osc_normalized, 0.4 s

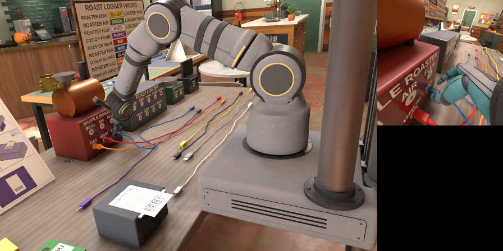R 634 -138 61, 58 1 -82, 2 -100 0, 14, tips 10 21 104, 13 59 105, 6 38 55. Base. Camera -48 617 448, 43 -82 -37, -90 -44 -8

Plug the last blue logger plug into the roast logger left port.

[-0.133, 0.135, 0.157, -0.164, 0.154, 0.239, 0.63, 0.000, 0.000, 0.000, 0.000, 0.000, 0.000, -0.006, 0.003, 0.009, 0.000, 0.000, 0.000]
